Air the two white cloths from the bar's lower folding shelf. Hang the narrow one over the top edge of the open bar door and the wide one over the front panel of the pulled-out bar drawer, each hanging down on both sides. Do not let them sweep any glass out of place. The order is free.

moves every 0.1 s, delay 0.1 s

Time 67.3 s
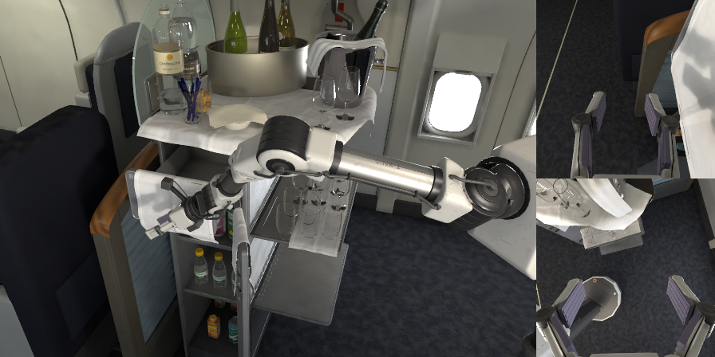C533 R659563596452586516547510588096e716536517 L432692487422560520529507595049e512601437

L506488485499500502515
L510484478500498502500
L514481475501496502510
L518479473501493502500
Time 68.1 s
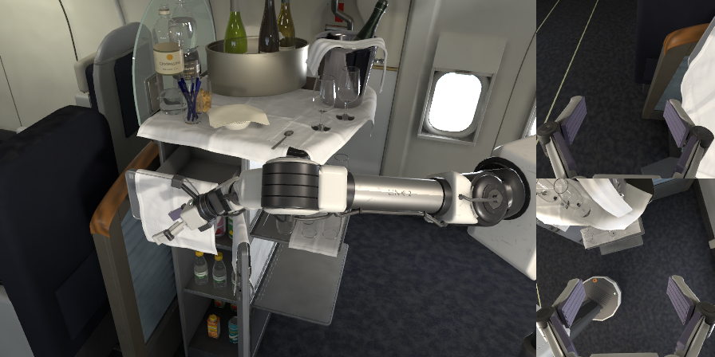C533 R659563596452586516547510588096e716536517 L440681473418557512519507598092e514606406

L511487484496491501500
R502500500 L507491490
L504495495499498501500
L502498497
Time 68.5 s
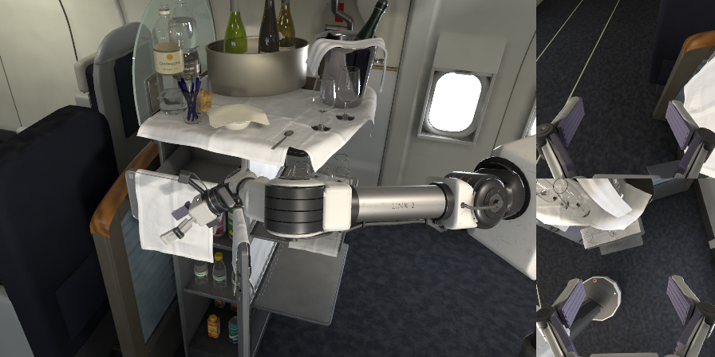C533 R659563596452586516547510588096e716536517 L445675466417556498506512599096e515610400

hold
hold
hold
hold
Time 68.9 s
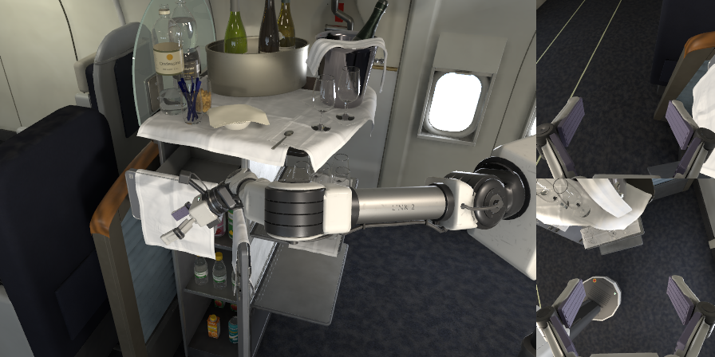C533 R659563596452586516547510588096e716536517 L445675465417556497505512599096e515610400

L502498498
hold
hold
hold
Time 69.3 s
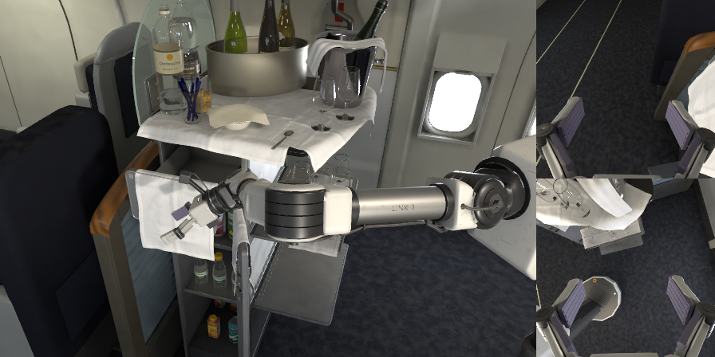C533 R659563596452586516547510588096e716536517 L445675465417556497505512599096e515611400

hold
hold
hold
hold
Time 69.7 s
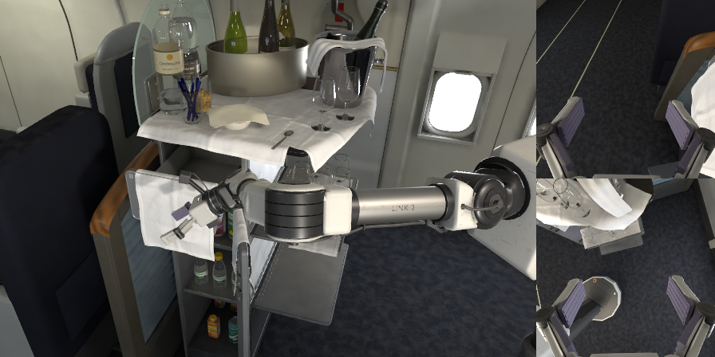C533 R659563596452586516547510588096e716536517 L445675465417556497505512599096e515611400

hold
hold
hold
hold
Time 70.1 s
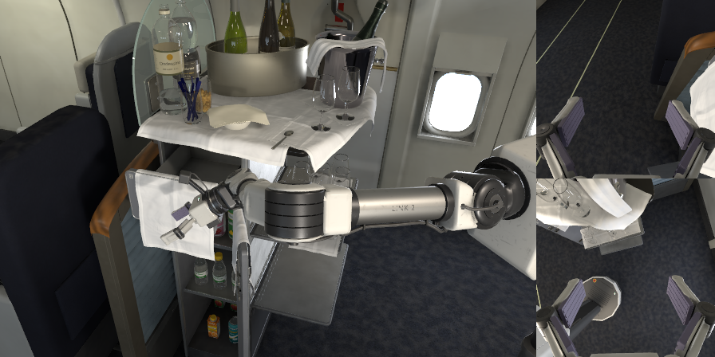C533 R659563596452586516547510588096e716536517 L445675465417556497505513599096e515611400

hold
hold
hold
hold
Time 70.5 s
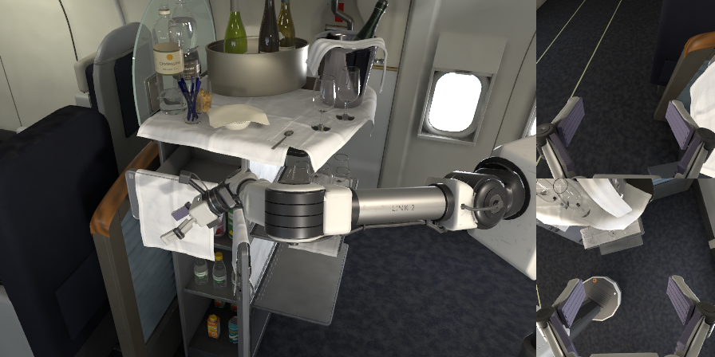C533 R659563596452586516547510588096e716536517 L445675465417556497505513599096e515611400

hold
hold
hold
hold
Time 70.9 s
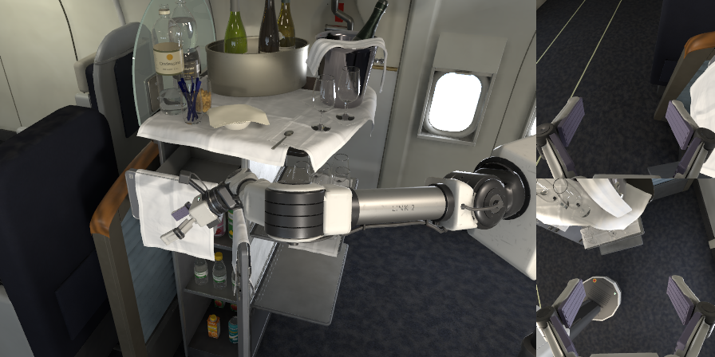C533 R659563596452586516547510588096e716536517 L445675465417556497505513599096e515611400

done
